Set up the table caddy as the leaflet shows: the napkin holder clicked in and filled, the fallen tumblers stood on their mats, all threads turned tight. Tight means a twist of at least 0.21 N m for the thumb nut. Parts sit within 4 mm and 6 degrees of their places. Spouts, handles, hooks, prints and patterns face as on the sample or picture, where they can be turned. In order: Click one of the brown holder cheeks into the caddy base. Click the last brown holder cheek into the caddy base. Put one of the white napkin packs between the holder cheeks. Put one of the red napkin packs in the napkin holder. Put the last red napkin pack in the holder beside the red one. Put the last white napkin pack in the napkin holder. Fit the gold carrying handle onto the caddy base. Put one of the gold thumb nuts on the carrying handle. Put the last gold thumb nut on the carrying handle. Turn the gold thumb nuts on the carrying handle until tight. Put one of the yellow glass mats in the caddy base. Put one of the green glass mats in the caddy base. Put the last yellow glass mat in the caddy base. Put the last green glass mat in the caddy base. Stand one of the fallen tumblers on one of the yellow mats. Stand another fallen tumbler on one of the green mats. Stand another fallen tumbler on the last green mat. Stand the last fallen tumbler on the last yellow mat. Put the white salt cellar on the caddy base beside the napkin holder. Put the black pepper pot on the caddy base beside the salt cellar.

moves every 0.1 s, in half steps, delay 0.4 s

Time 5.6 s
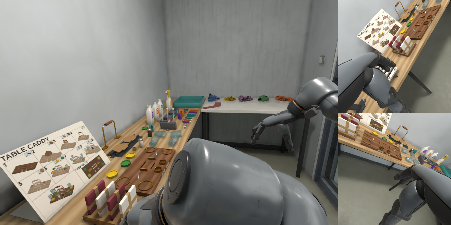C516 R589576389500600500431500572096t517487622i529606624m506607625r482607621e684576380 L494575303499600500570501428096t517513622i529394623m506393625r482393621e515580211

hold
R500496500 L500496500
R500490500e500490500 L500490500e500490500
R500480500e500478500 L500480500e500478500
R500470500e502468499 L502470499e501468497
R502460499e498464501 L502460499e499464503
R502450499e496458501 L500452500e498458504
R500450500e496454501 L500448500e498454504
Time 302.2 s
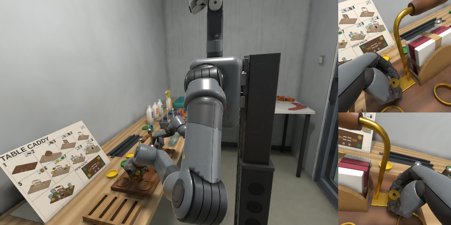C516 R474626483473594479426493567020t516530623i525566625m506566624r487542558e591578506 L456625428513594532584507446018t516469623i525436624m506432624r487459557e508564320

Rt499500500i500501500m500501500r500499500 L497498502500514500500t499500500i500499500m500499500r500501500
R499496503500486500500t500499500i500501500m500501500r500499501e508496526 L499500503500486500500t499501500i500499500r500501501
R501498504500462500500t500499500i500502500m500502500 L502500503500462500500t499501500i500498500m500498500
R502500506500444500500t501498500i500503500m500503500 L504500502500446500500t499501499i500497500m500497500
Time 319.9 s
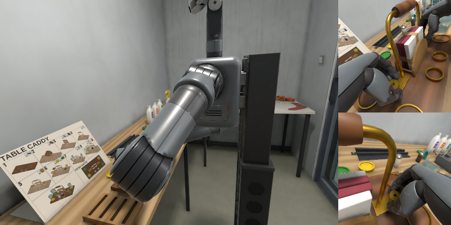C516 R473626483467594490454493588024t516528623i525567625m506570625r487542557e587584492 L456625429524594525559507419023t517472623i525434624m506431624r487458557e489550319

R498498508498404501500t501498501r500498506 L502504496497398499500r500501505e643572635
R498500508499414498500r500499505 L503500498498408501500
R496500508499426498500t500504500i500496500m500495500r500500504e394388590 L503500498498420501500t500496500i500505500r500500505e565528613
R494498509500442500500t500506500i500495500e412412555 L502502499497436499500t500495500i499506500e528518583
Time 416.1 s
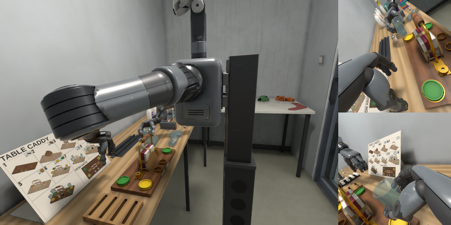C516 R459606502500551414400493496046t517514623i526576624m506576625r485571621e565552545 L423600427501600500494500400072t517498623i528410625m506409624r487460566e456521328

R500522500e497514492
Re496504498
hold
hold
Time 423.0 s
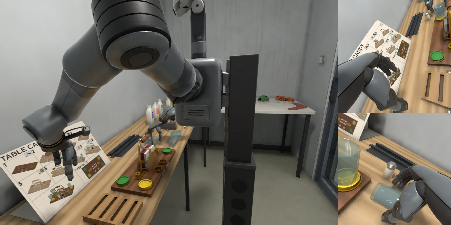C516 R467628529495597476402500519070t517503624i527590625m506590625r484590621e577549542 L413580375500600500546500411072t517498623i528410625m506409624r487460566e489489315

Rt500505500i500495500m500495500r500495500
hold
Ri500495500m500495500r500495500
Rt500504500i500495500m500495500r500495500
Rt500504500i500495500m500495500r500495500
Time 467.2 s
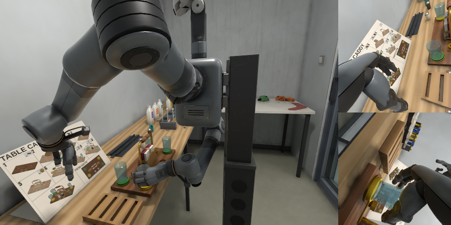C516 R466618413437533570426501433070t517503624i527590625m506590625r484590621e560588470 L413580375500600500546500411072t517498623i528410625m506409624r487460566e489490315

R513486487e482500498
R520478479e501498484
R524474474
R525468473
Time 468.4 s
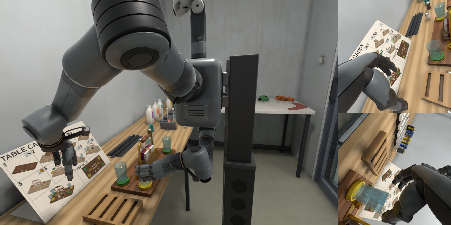C516 R474604404437533570426501433070t517503624i527590625m506590625r484590621e549589470 L413580375500600500546500411072t517498623i528410625m506409624r487460566e489490315

hold
hold
Rt500498500i500503500m500501500r500499500
Rt500493500i501508500m500506500r501484497
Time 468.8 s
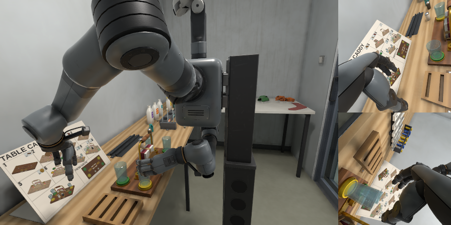C516 R476599402437533570426502433070t517503624i527590625m506590625r484590621e551589468 L413580375500600500546500411072t517498623i528410625m506409624r487460566e489490315

Rt500488499i501510500m500512500r503463482
Rt500487498i501513499m500515500r503455459
Rm500511500r502470454
Rr500488469
hold
Rt501499500r500499494
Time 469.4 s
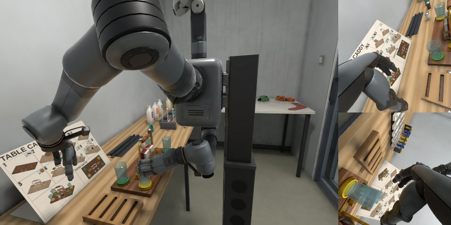C516 R476599402437533570426502433084t516496624i528598625m506596625r485571616e551589468 L413580375500600500546500411072t517498623i528410625m506409624r487460566e489490315

Rr500500496
hold
R496500501t500502501i499493502m500498500
R477502509500502500500t500508502i499487502m500492500
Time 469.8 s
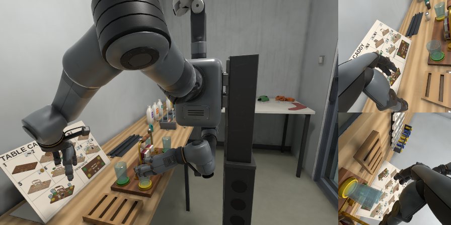C516 R476599402437533570426502433096t516488622i529606623m506606625r487540571e551589468 L413580375500600500546500411072t517498623i528410625m506409624r487460566e489490315

R453502520t500511502i499485501m500489500
R425502532499502498500t500511501i499489500m500489500e458506517
R406502543498502497500t500512500i499491500m500489500e423506533
R397496548497502495500t499510500i499490500m500489500e402502545
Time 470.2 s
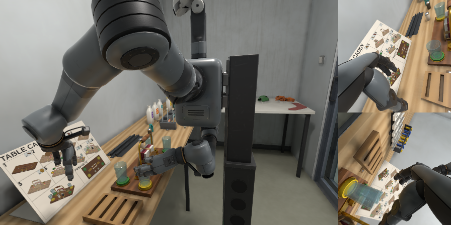C516 R475599402437533570426502433096t517488622i529604624m506606625r487540567e551589468 L413580375500600500546500411072t517498623i528410625m506409624r487460566e489490315

R401492551495500496500t499510500i499491500m500488500e397496551
R410486552494500495500t500509500i500497500m500494500e417492549
R419482551495500493500t500502500i500498500m500495500e447492536
R427480553494500492500t500502500m500497500e470494528
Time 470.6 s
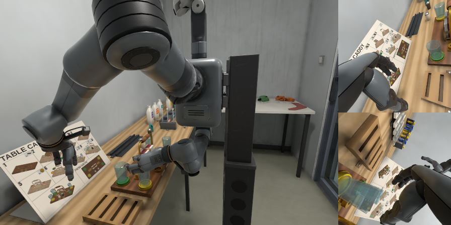C516 R461599409439534571425502434072t517502624i527588625m506593625r487540567e542590471 L413580375499600500546500411072t517498623i528410625m506409624r487460566e489490315

R431478555492500491500t500502500
R431476559492498491500t500504499i500497499m500498499r500500499
R434474562490496490500t500500499i500500499r500500499
R435474568489496488500t500502500i500499500m500498500e478492532
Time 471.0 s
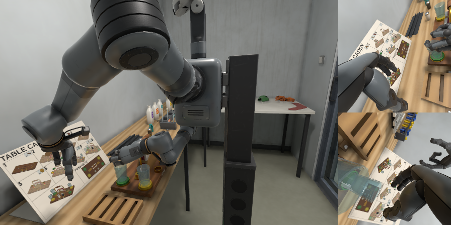C516 R443597419440538571424503435053t517512624i527580625m506582625r487540567e524588481 L413580375500600500546500411072t517498623i528410625m506409624r487460566e489490315

R438474572487496485500t500501500i500502500m500500501r500500501e458482553
R441478577486494483500t500501500i500501500m500501500e441468580
R443480583484494480500m500501500e448464584
R445484589481492476500e472470565
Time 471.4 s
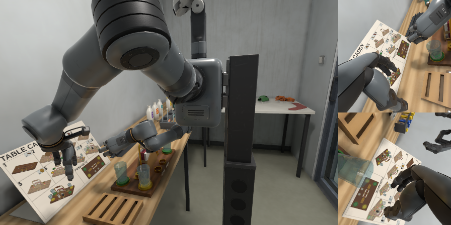C516 R426592432443548567425504433047t517514623i526577624m506579624r487540566e520587486 L413580375500600500546500411072t517498623i528410625m506409624r487460566e489490315

R450490590479492476500e488478550
R458498591479490476500
R467504593477488474500
R477510598476488475500
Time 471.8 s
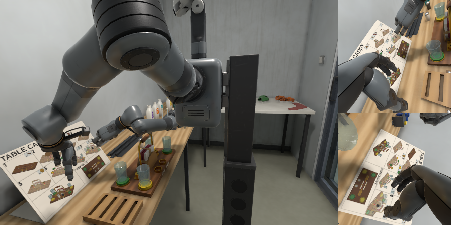C516 R413588449448561559429507430048t517515623i526579624m506579625r487540567e510582501 L413580375500600500547500411072t517498623i528410625m506409624r487460566e489490315

R492514602473488475500
R518516604474488476500
R539514597476488480500
R545512573480492485500
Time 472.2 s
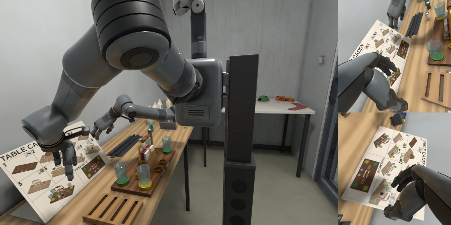C516 R404587468457578545436508424048t517515623i526579624m506579625r487540567e509577511 L413580375500600500546500411072t517498623i528410625m506409624r487460566e489490315

R540508548486494490500
R523504523
hold
hold
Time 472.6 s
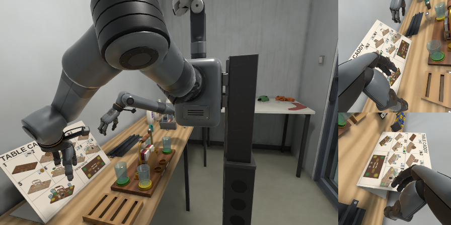C516 R408591489468591525444503417048t517515623i526579624m506579625r487540567e515573523 L413580375500600500546500411072t517498623i528410625m506409624r487460566e489490315

hold
hold
R503500501
B499500495
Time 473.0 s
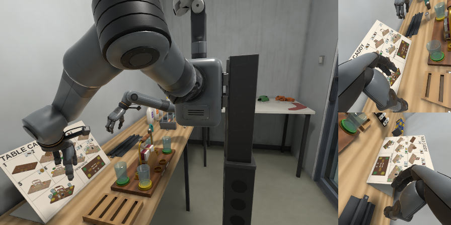C516 R413592496471594519446500416048t517515623i526579624m506579625r487540567e520573527 L413580375500600500546500411072t517498623i528410625m506409624r487460566e489490315

R500500500 B494500482
B488500463
R504498502 L502498503 B483501445
R508498504 B480501436
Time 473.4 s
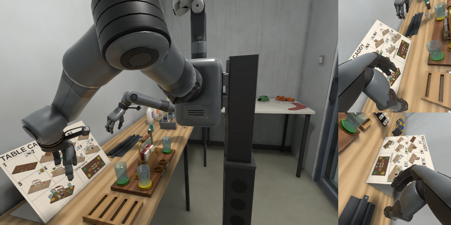C516 R413592495471594519446500416048t517515623i526579624m506579625r487540567e520573527 L413580375500600500546500411072t517498623i528410625m506409624r487460566e489490315

L503496505 B480501437
B482501446
B487501460
L497502495 B493500479
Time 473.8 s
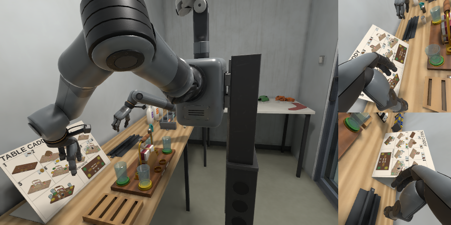C516 R424592505473594522438500421048t517515623i526579624m506579625r487540567e533573527 L412581386500600500538500408072t517498623i528410625m506409624r487460566e483490319

R494500499
R494502499 L496502498
hold
hold
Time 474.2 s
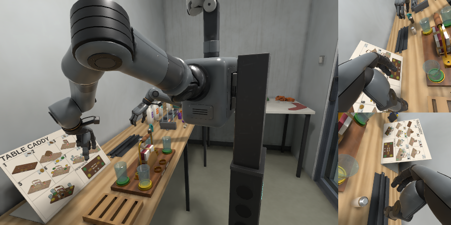C516 R447592522476594526426500432048t517515623i526579624m506579625r487540567e558573525 L416580406499600500522500403072t517498623i528410625m506409624r487460566e473490327

hold
hold
hold
hold
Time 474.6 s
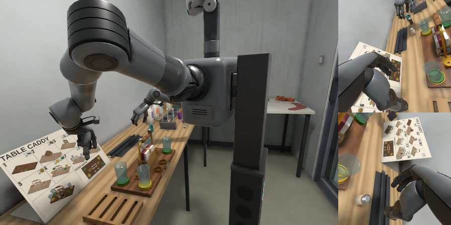C516 R447592522477594526426500433048t517515623i526579624m506579625r487540567e558573525 L415580406500600500522500402072t517498623i528410625m506409624r487460566e473490328

R500520500
R500544500
R502568499
R502580499
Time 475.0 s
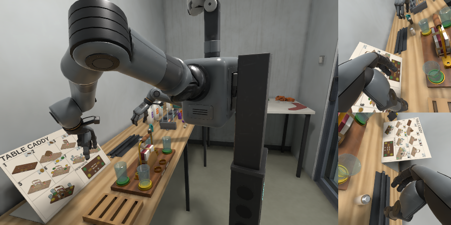C516 R447592522477594526426500433048t517515623i526579624m506579625r487540567e558573525 L415580406500600500522500402072t517498623i528410625m506409624r487460566e473490328

R500572500
R500552500500500500500
R501526497
R502508499
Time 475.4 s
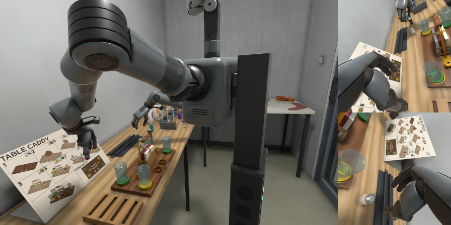C516 R447600522477594526426500433048t517515623i526579624m506579625r487540567e560575523 L415580406500600500522500402072t517498623i528410625m506409624r487460566e473490328

hold
R500500500
R497502499
R496514501
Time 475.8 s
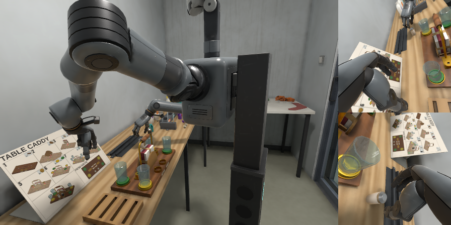C516 R447612522477594526426500433048t517515623i526579624m506579625r487540567e562577521 L415580406500600500522500402072t517498623i528410625m506409624r487460566e473490328

R497526502
R498532501
R500532500
R500530500
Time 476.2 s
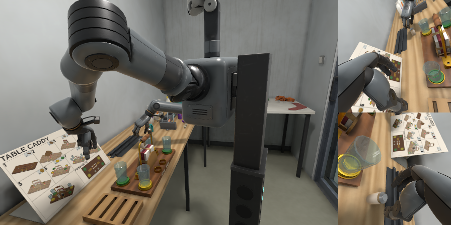C516 R447613522477594526426500433048t517515623i526579624m506579625r487540567e562577520 L415580406500600500522500402072t517498623i528410625m506409624r487460566e473490328

R500530500
R500528500
R500524500
R502514499
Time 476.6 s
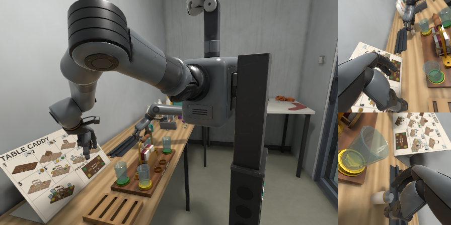C516 R446619522477594526426500433048t517515623i526579624m506579625r487540567e561577519 L415580406500600500522500402072t517498623i528410625m506409624r487460566e473490328

hold
R500500500
R501500502t500503500i500497500m500497500
Rt500505500i500495500m500495500
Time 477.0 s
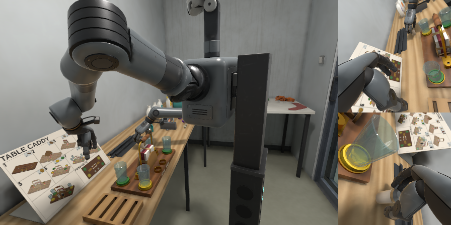C516 R446625522477594526426500433048t517515623i526579624m506579625r487540567e561578518 L415580406500600500522500402072t517498623i528410625m506409624r487460566e473490328

Rm500495500
Rt500504500i500495500m500495500
Rt500504500i500495500m500495500
Rm500495500
Rt500504500i500496500m500495500
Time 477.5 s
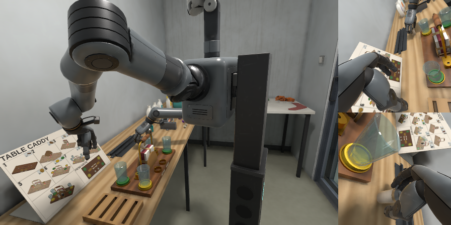C516 R447625522477594526426500433043t517517623i526577624m506577625r487540567e562578518 L415580406500600500522500402072t517498623i528410625m506409624r487460566e473490328

Rt500504500i500496500m500495500
Rt500504500i500496500m500495500
Rt500499500i500498500m500499500
Rt500503499m500498499r500500499
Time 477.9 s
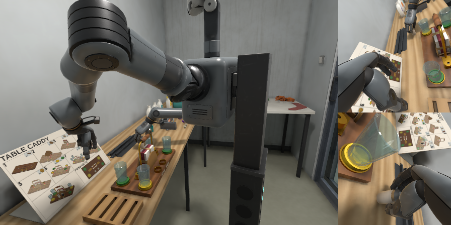C516 R447625522477594526426500433032t517522623i526571624m506571625r487540567e562578518 L415580406500600500522500402072t517498623i528410625m506409624r487460566e473490328

Rt501508498i500498499m500497498r500500497
Rt501512498i500496499m500495498
Rt501510498r500500497
Ri500495499r500500497
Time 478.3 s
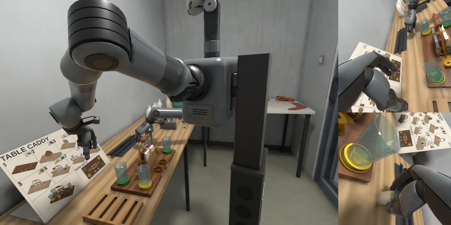C516 R446625522477594526426500433027t517523624i525568625m506567625r487540567e562578518 L415580406500600500522500402072t517498623i528410625m506409624r487460566e473490328

Rt500509498r500500497
Rr500500497
R499496498r500500497
R499480498
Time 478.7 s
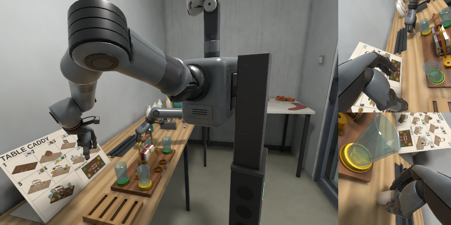C516 R447625522477594526426500433025t517525623i525568624m506567624r487540564e562578518 L415580406500600500522500402072t517498623i528410625m506409624r487460566e473490328

R499460498500498500500r500501497
R503438486500494500500e498494508
R507422471499492498500
R509414457499488498500r500501499
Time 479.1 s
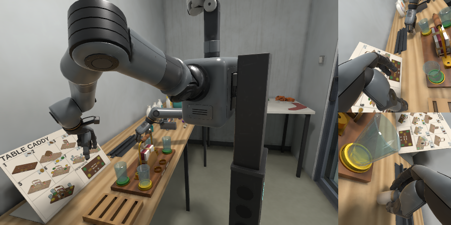C516 R447625522477594526426500433025t517525623i525568624m506567624r487540560e562578518 L415580406500600500522500402072t517498623i528410625m506409624r487460566e473490328

R510414447500484500500 L501500497
R509416443500482500500
R511418439500482500500
R512420436499482498500
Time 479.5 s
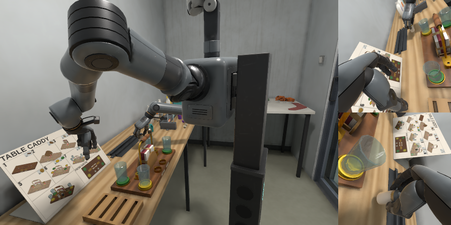C516 R447613519476594525428500430025t517525623i525568624m506567625r487541557e561577520 L415580406500600500522500402072t517498623i528410625m506409624r487460566e473490328

R514424432499480498500
R516428428498478501500e471494500
R520434423498478501500
R525438420499476498500
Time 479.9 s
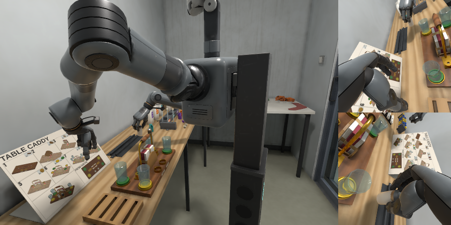C516 R449595507473594522437500422025t517525623i525568624m506567625r487542557e559574523 L415580406500600500522500402072t517498623i528410625m506409624r487460566e473489328

R530444416499476498500
R534452411500474500500
R540462410500474500500 L501500502
R544472409499474498500
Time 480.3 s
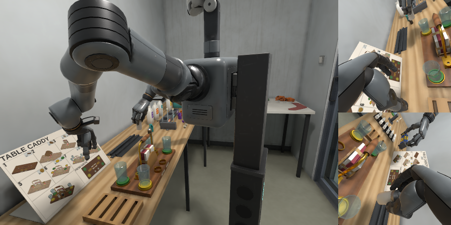C516 R452579491470594517450500413025t517525623i525568624m506567625r487542557e553573524 L415580406500600500522500402072t517498623i528410625m506409624r487460566e473490328

R548480407499472498500e476506480
R549494406500470500500
R550508410498470501500
R550532417497470499500
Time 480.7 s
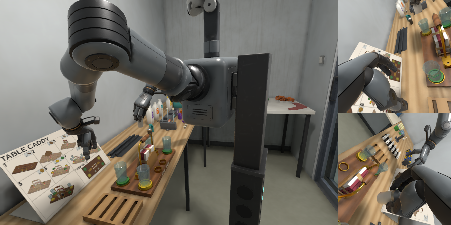C516 R459569472468594512467500406025t517525623i525568624m506567624r487542557e547571523 L415580406500600500522500402072t517498623i528410625m506409624r487460566e473490328

R548554428499470498500
R540576448500472500500
R532594469498476501500e549522493
R521604488497480499500e557520498
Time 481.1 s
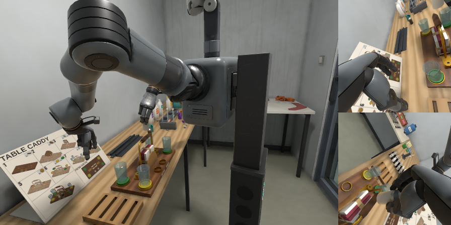C516 R469568452466594504488500401025t517525623i525568624m506567624r487542557e542572519 L415580406500600500522500402072t517498623i528410625m506409624r487460566e473489328

R517608503499482498500e553512503
R512606514500486500500
R507598517500488500500 L500500500
R503576512500492500500
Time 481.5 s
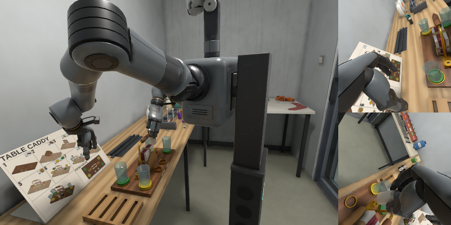C516 R478583440466594497508500400025t517525623i525568624m506567625r487542557e549576517 L415580406500600500522500402072t517498623i528410625m506409624r487460566e473490328

R501552504
R501526502
hold
hold
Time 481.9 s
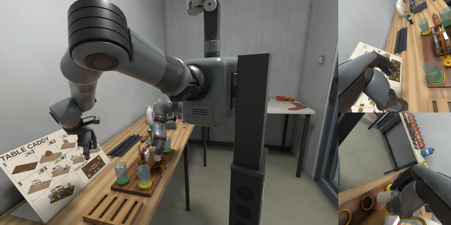C516 R480606442467594493520500402025t517525623i525568624m506567625r487542557e559578518 L415580406500600500522500402072t517498623i528410625m506409624r487460566e473489328

hold
R496508501504500499500
R491516501508500497500
R493518500
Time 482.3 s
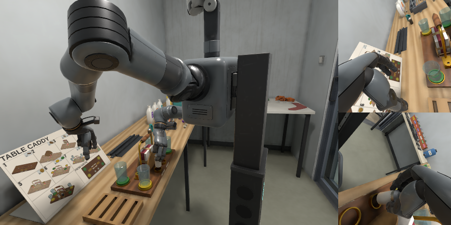C516 R481613442467594493521500402025t517525623i525568624m506567625r487542557e561578518 L415580406500600500522500402072t517498623i528410625m506409624r487460566e473489328

R496514501504500499500
R498514501
R500514500500500500500
R502514499
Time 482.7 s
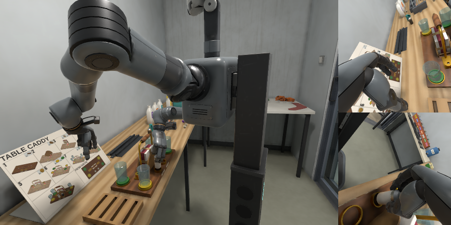C516 R480615443468595496521503402025t517525623i525568624m506567625r487542557e559578517 L415580406500600500522500402072t517498623i528410625m506409624r487460566e473489328

R502514499
R500508500
hold
hold
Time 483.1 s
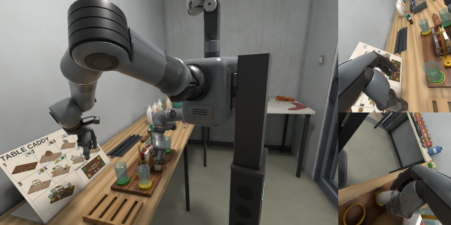C516 R479618443468595497521504402025t517525623i525568624m506567625r487542557e558579517 L415580406500600500522500402072t517498623i528410625m506409624r487460566e473489328

hold
R500500500t501505499i500497499m500497499
Rt499500500i500499500m500499500
Rt500499500i500501500m500501500
Rt500499500i500502500m500502500
Rt500498500i500503500m500503500
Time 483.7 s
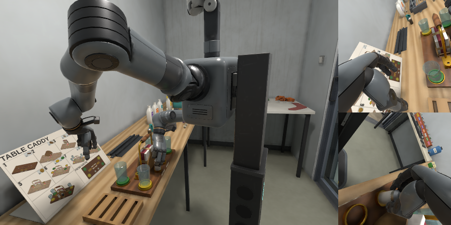C516 R479620443468595497521504402025t517525623i525568624m506567625r487542557e559579517 L415580406500600500522500402072t517498623i528410625m506409624r487460566e473489328

Rt500497500i500503500m500503500
Rt500493500i501507500m500508500r500499504
Rt500495500r500498506
Rr500498506
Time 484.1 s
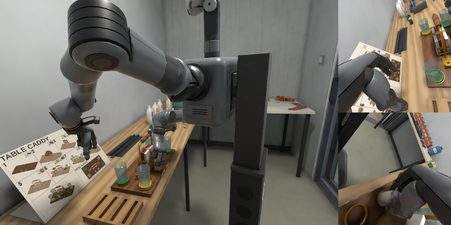C516 R479620442468595497521504402029t517523623i526569624m506569625r487542557e559579517 L415580406500600500522500402072t517498623i528410625m506409624r487460566e473489328

Rr500499506
Rr500500504
hold
R500490500
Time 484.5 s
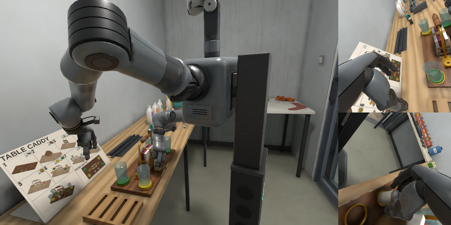C516 R479620442468595497521504402042t516518623i526576625m506576625r487540561e559579517 L415580406500600500522500402072t517498623i528410625m506409624r487460566e473489328

R500474500r500500501e497500499
R501460502t500497500i500502500m500502500e496498501
R504452502e493496505
R512452518501502497500i500502500
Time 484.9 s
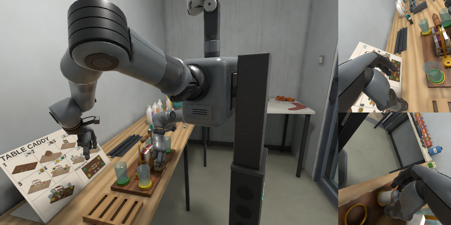C516 R479620442468595497521504402043t516517623i526577625m506577625r487540566e559579517 L415580406500600500522500402072t517498623i528410625m506409624r487460566e473489328

R525456541501506494500
R531460563501512494500
R528462580500514493500
R517466592498514494500
